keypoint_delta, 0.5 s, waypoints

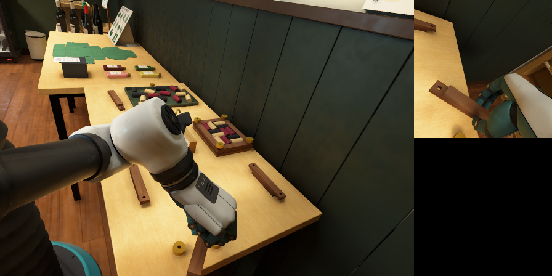R 53 356 246, 0 100 0, 97 0 -23, 18, tips 16 29 124, 24 62 125, 6 62 125, -10 43 55, -22 42 50. Base. Camera 430, 8 53 84, 99 -15 0

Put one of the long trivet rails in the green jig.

R500500500515500497486500504t501512497i499494498m500495498r500499500l501500500 B494517546
